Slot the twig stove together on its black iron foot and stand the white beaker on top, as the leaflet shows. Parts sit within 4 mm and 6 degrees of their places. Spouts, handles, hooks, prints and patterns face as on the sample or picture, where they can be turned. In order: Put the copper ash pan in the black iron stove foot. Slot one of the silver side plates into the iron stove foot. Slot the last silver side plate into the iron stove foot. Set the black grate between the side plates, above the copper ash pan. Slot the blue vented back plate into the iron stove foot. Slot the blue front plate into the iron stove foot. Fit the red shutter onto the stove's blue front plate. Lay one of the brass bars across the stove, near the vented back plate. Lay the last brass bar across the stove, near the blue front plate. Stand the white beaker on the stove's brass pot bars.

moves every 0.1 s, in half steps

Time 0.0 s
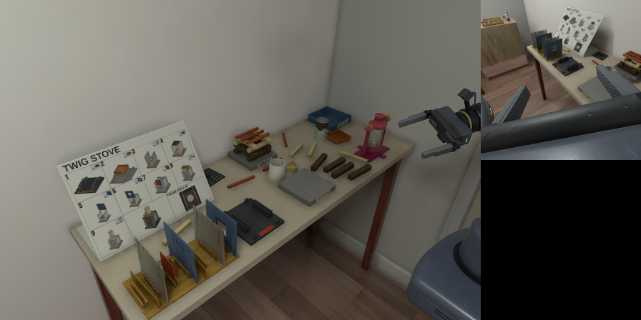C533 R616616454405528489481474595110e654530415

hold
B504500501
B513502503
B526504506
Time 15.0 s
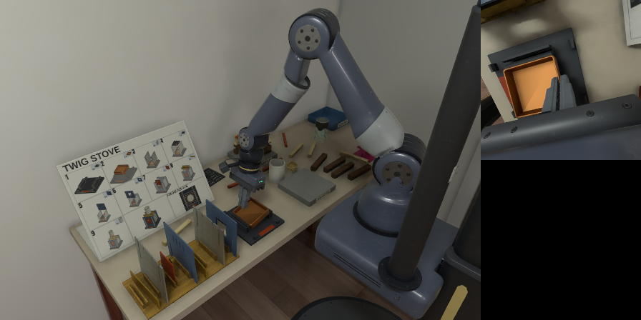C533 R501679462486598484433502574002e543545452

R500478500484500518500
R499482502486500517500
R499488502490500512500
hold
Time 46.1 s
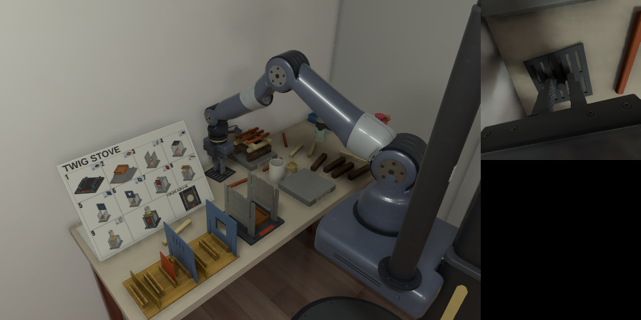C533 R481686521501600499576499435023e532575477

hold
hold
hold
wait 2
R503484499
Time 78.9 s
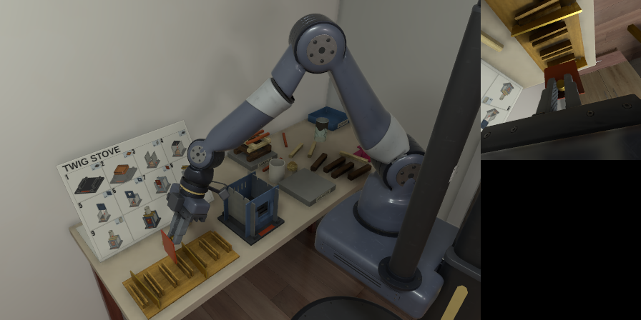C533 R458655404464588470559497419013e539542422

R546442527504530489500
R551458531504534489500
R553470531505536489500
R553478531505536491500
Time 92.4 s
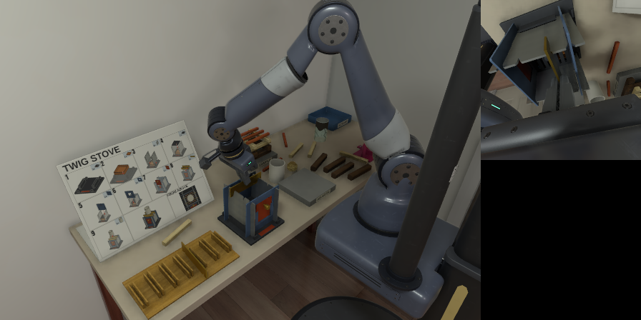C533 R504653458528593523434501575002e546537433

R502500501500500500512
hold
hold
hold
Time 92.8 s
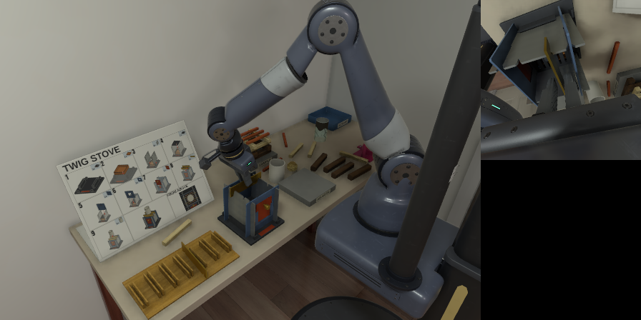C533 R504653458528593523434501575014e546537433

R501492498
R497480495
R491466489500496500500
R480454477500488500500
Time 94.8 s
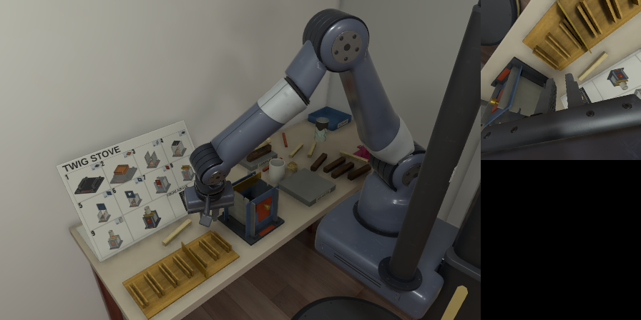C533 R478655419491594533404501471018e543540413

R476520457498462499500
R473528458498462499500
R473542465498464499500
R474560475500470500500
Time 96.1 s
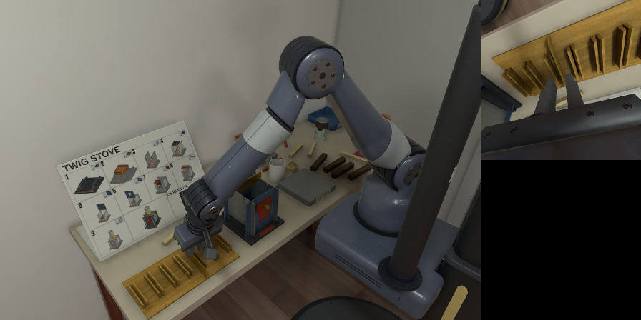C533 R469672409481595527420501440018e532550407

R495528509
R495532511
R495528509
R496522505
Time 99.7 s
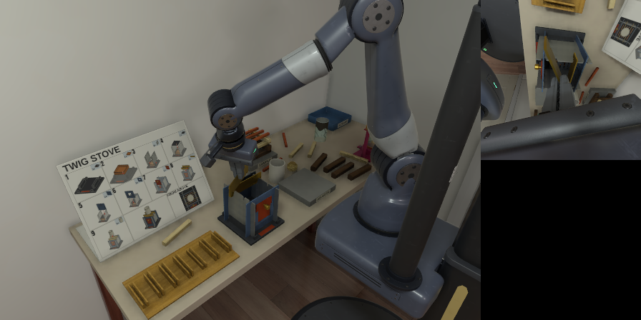C533 R500634441515595529410501544002e561529423

R538494533502536501500
R538502533501536498500
R537512530501534498500
R532532527500530500500
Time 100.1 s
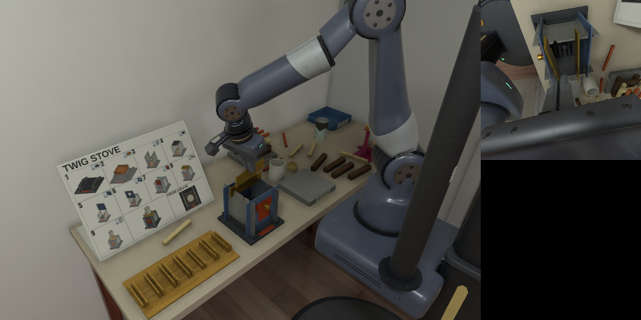C533 R508634448523594524425501567002e563528427

R526548523500526500500
R517544514500516500500
R507530504
R502516501
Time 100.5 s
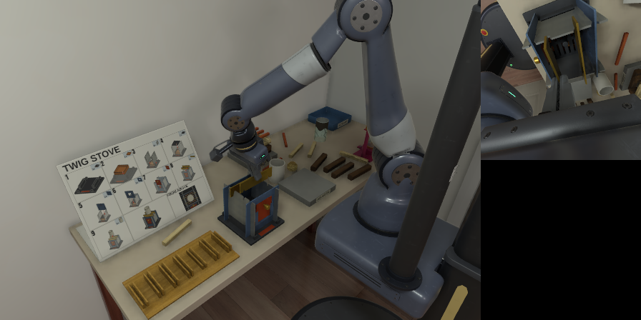C533 R511643451526594521435501576002e558530429

hold
hold
hold
R502506501
R502516501
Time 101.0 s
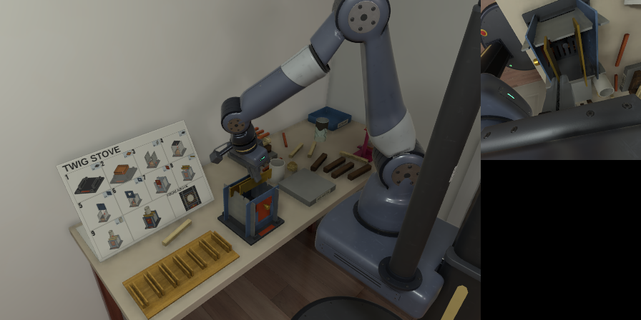C533 R511645451525594521434501575002e558531429

R502520501501500498500
R502518501
R502516501
R504518499
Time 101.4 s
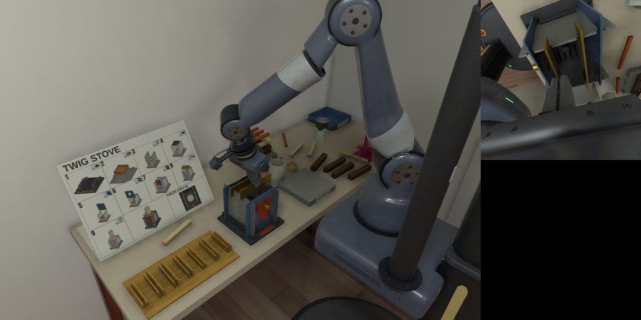C533 R511650451526594522434501575002e554532429

R502518501
R502514501
R502508501
hold
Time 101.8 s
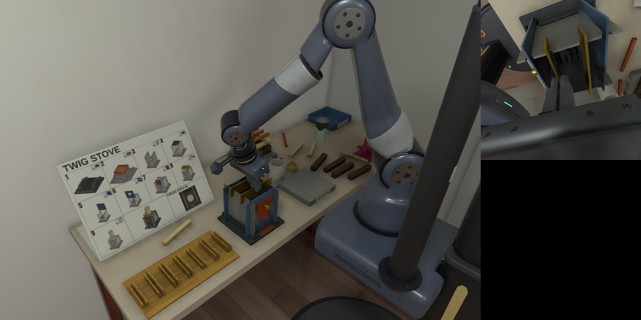C533 R511653450526594521434501575002e552534430

hold
R502500501500500500512
hold
hold
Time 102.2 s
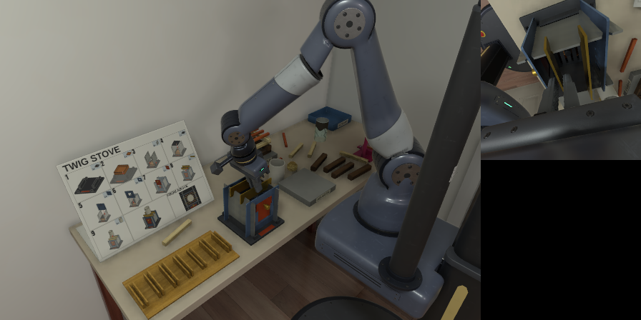C533 R511653450526594521434501575014e552534430

hold
R502496501
R499488497
R497476497
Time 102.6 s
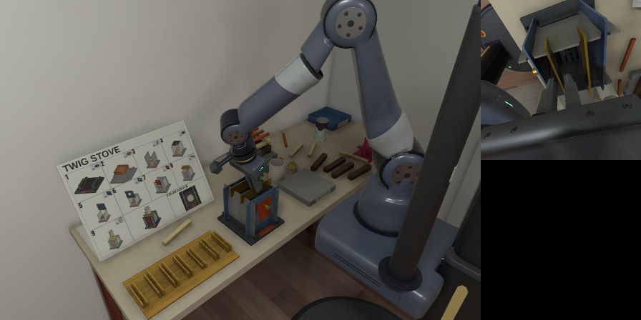C533 R511651450526594521434501575014e553533429

R496458499499502504500
R498448506496508507540
R515466528490516512540
R529492549486524517540
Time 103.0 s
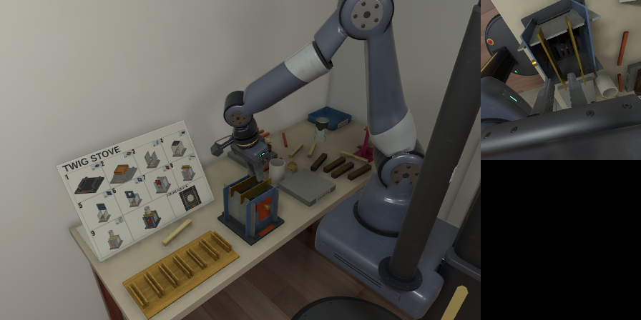C533 R512644454521597515441501581029e560530430

R536506559486526519540
R535508561487526521538
R535508561489526522500
R535508561491526522500
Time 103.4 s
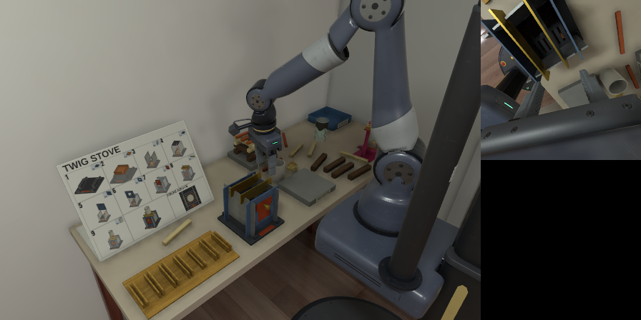C533 R520646467507600502458501591065e569527437

R535510561491526522500
R535510561491526522500
R535508561493526521500
R535508563495526522500
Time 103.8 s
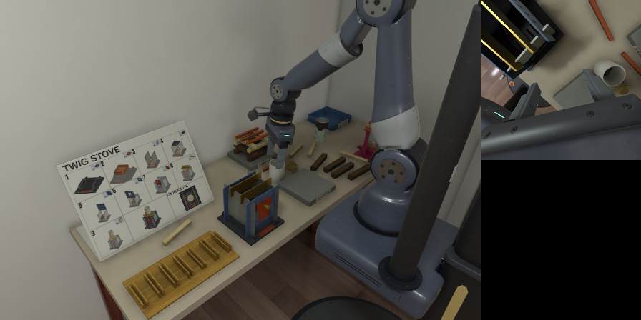C533 R527648481489599496477501597071e575527442

R534508565497526524500
R535508563497526524500
R535508563499526523500
R534510565501526523500
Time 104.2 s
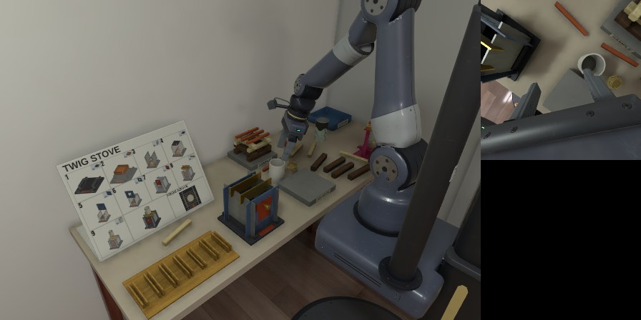C533 R534650493473596497494501600071e579527449

R530516566501526523500
R526528565502524521500
R513546554501520517500
R501556538500514513500
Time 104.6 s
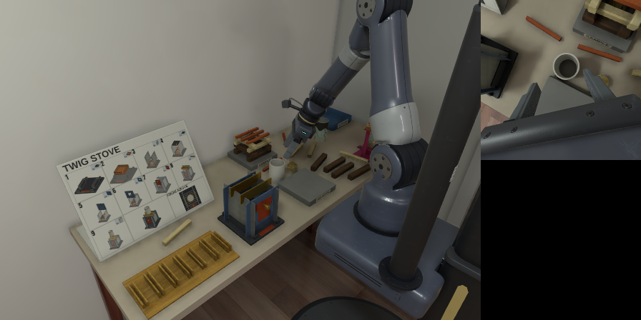C533 R539658507456590504513502599071e581531461

R493548521502508507500
R494530506
R496514499
hold
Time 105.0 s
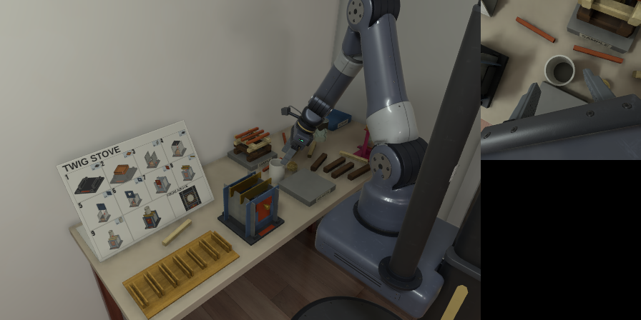C533 R538664509454589506516501599071e578536469

hold
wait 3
R499498497
R497498497
hold
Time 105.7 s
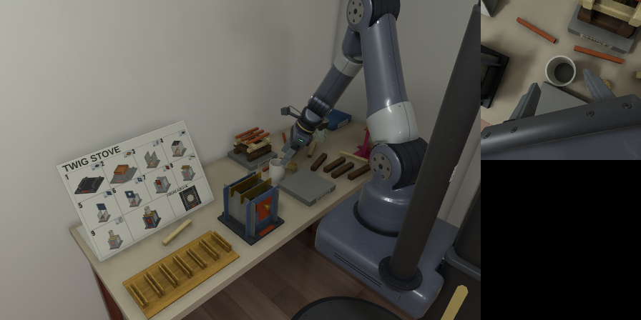C533 R537664509455589506516501599071e578536468

hold
R502500501
hold
R497508501
R493518502
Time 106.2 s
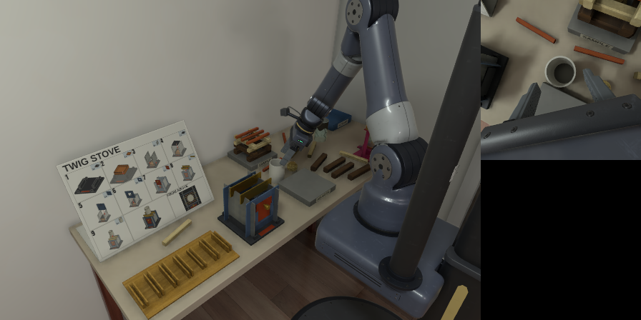C533 R537665509454589506516501599071e577536469

R487526502
R485530502
R485532502
R485528502
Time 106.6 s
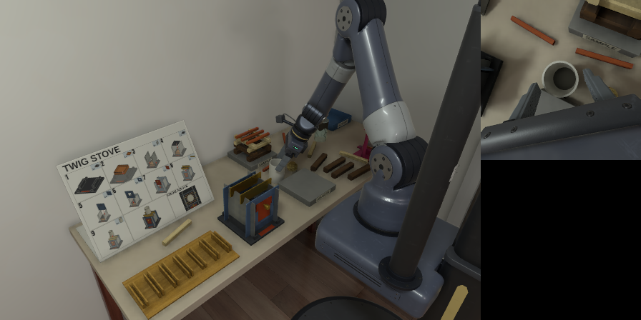C533 R533672509454589506516501599071e573541474

R489524501
R491520501
hold
R498502499
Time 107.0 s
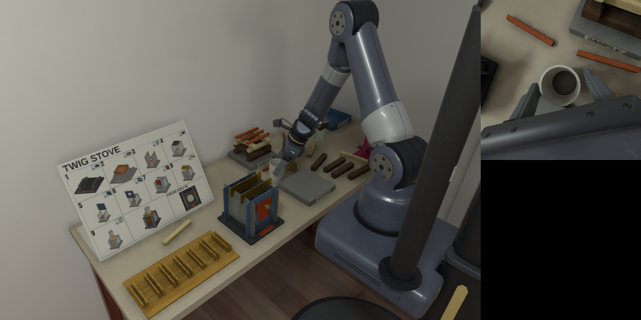C533 R532676510454589506516501599071e571544477

hold
R501498498500500500497
R503498499
R503498499500500500497
hold
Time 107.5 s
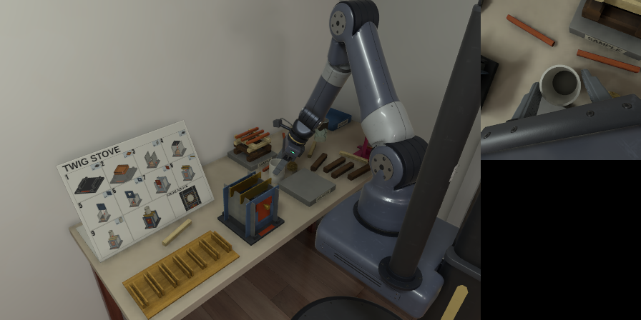C533 R532676510454589506516501599065e571544477

R500500500500500500497
hold
R500498500500500500497
R503498499
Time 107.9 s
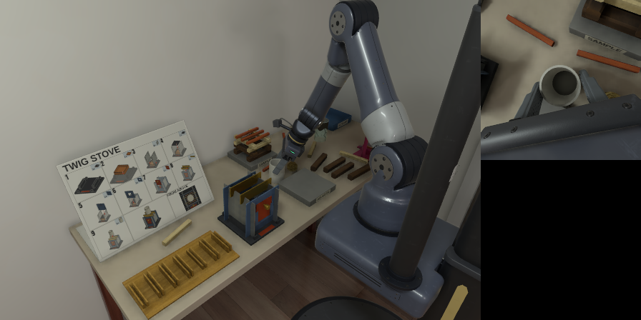C533 R531676510455589506516501599059e571544477

R503498499500500500497
hold
R500500500500500500497
hold
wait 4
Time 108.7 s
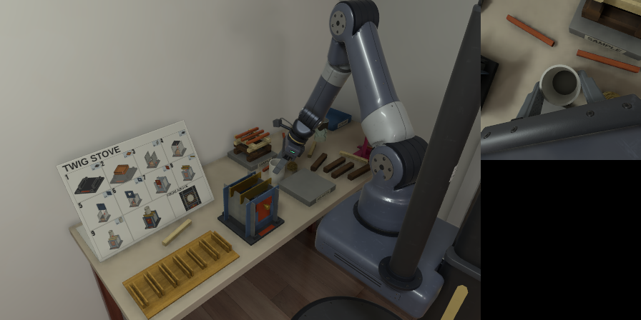C533 R532675510455589506516501599055e571544477

R501488498
R501472498
R501446498
R499424497499500502500
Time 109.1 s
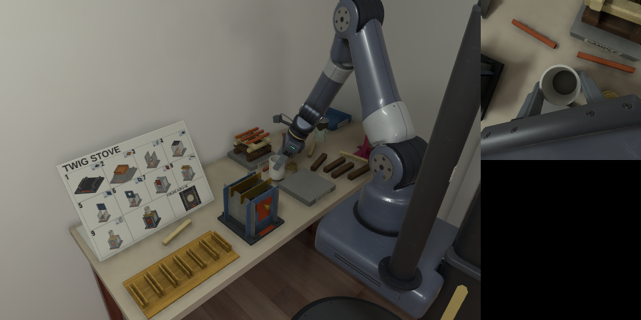C533 R532671510455589506516501599055e573540473

R497408489499498502500
R492404479500496500500
R484408464500494500500
R478414449500492500500
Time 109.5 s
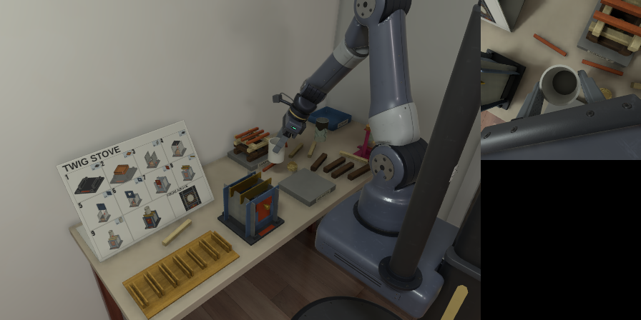C533 R529649505454589505513501599055e579529455

R472428435500488500500
R467444423500484500500
R461456415499484502500
R461468410499484502500
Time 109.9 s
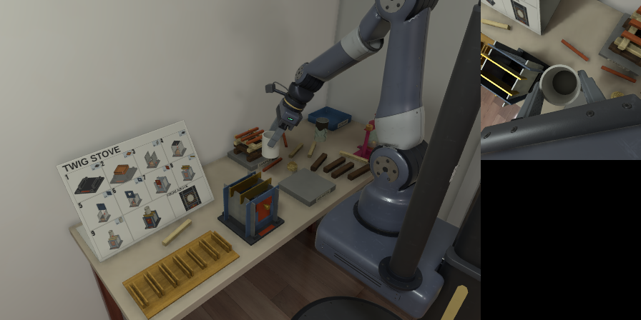C533 R523637491455589501504501600055e584524439

R459474408500482500500
R460478406500482500500
R459480408500482500500
R461482410498482499500
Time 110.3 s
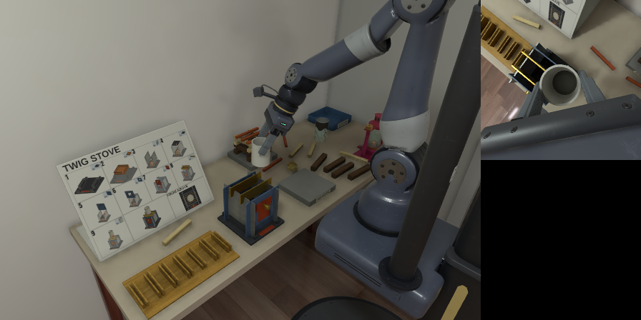C533 R513631468455589495490500599055e588523430

R465492418497484501500
R467506429499488502500
R481518459500492500500
R495522484
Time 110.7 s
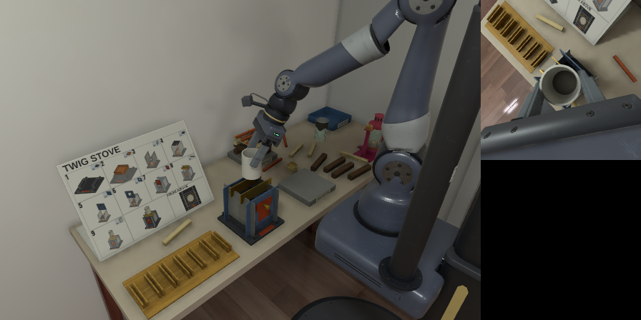C533 R506631454456589492481500598055e588523428

R501514498
hold
hold
hold
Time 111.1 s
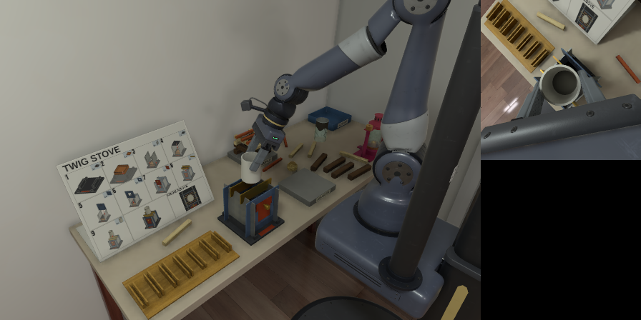C533 R506634453456589491480500598055e586523429

hold
R501500503
hold
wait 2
R502510501
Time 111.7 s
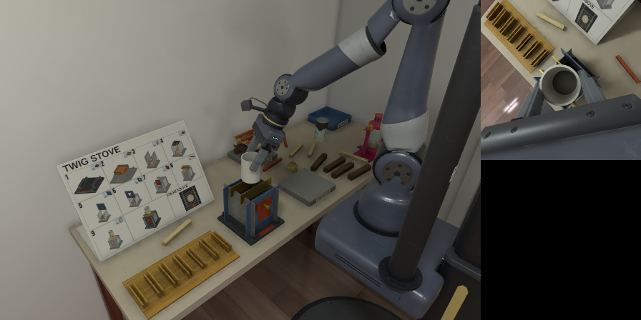C533 R506634454456589491480500598055e586523429

R502518501
R502520501
R502516501
R503510499
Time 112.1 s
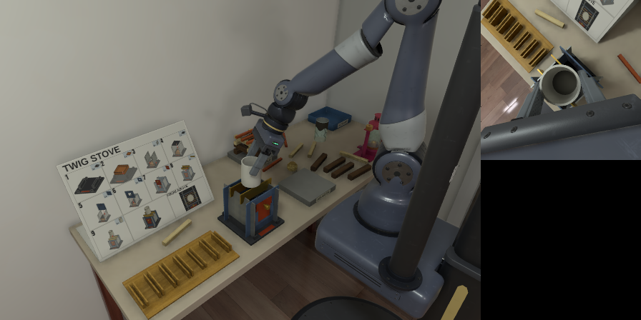C533 R506638454456589491480500598056e583523431

hold
R502502501
hold
R502502501500500500519
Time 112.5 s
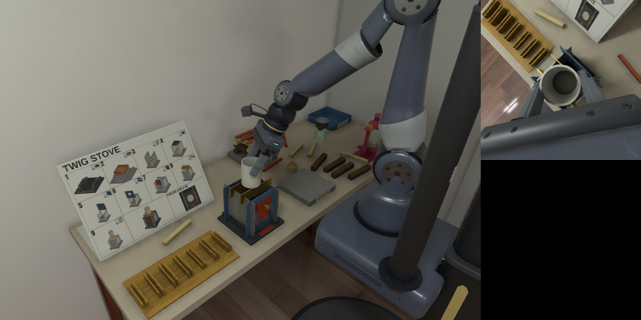C533 R506638454456589491480501598055e583523431

hold
R500502500
hold
R502496501
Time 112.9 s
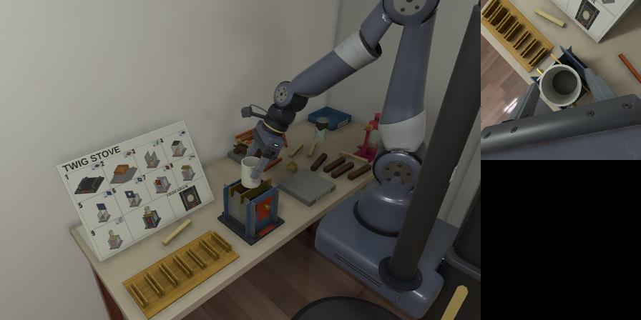C533 R506639453456589490480501598074e582524431

R506488502
R511476504
R522458505
R529442507
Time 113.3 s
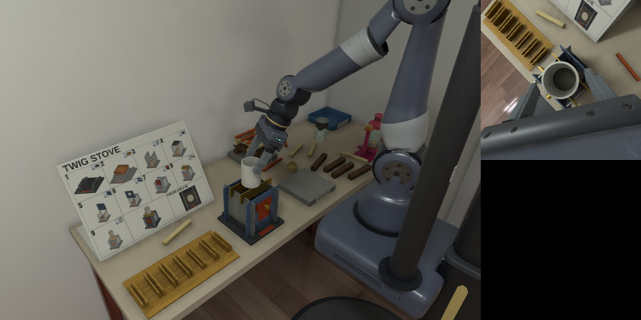C533 R508633454456589491480501598074e588523428

R536432507
R537428507
R536432507
R533436508
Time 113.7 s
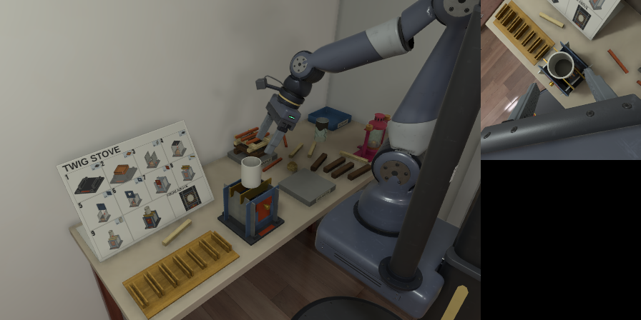C533 R516618456456589491480500598074e603523419

R523452507
R515470505
R506486502
R502496501
